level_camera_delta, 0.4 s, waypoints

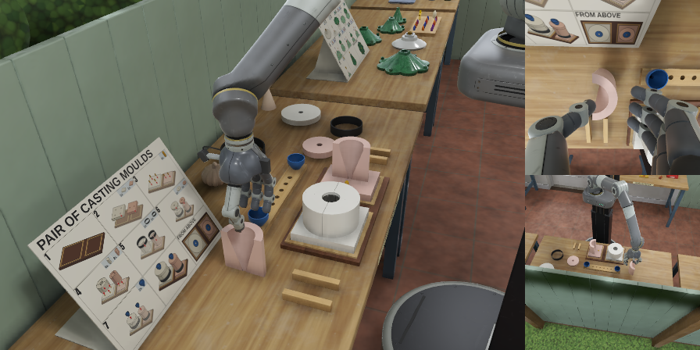R -79 650 858, 0 100 1, 42 -1 91, 56, tips 0 -41 176, 30 39 178, 0 39 178, -30 39 178. Base. Camera 1619, -4 54 84, 100 7 0

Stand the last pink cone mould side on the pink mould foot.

R500525499499501500492t500504500i500495500m500494500r500495500
